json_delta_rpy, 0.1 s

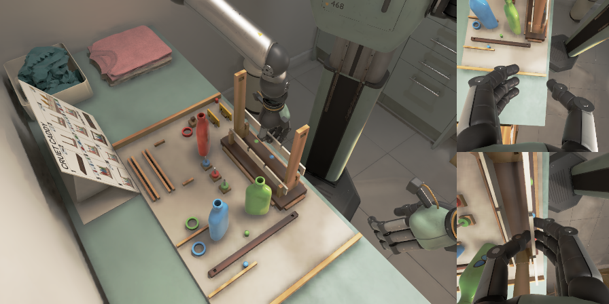R 367 -76 142, -8 4 -100, -94 32 8, 0, tips 0 -10 144, 23 7 146, 0 7 146, -23 7 147. L 543 298 310, -18 -51 -84, -95 30 3, 46, tips 0 33 144, 23 -31 146, 0 -31 146, -23 -32 146. Base. Camera 978 204 949, -48 -36 -80, -59 81 -1

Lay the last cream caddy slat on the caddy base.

{}
